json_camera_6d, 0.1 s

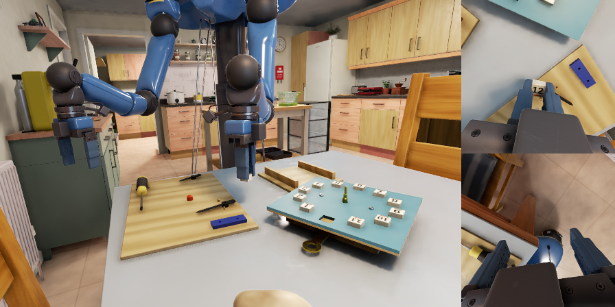R -412 23 676, 4 97 24, -91 -6 42, 94. L 36 44 573, 4 98 19, -54 18 -83, 20. Base. Camera 267, -5 -97 -24
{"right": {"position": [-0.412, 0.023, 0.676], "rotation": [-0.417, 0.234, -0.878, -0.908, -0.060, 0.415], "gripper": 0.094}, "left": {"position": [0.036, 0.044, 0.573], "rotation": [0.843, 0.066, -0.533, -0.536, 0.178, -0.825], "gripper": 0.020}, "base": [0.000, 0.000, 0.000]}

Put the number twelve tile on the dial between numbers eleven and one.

{"right": {"position": [-0.412, 0.023, 0.676], "rotation": [-0.417, 0.234, -0.878, -0.908, -0.060, 0.415], "gripper": 0.094}, "left": {"position": [0.049, 0.047, 0.560], "rotation": [0.749, 0.100, -0.655, -0.661, 0.181, -0.729], "gripper": 0.000}, "base": [0.000, 0.000, 0.000]}
